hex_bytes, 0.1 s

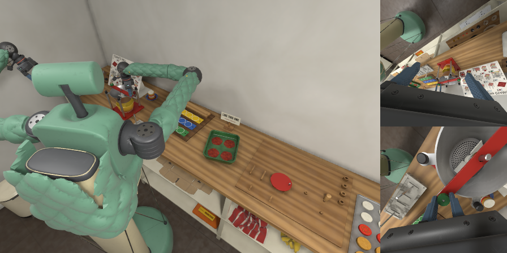R -459 880 1257, 0 100 0, -29 0 96, 28. L -973 676 1156, 42 90 5, -12 0 99, 110. Base. Camera 1098, -1 70 71, 100 1 0

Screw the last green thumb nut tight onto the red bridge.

8018008007FC7F5A81D0D800800800800800800000800800800
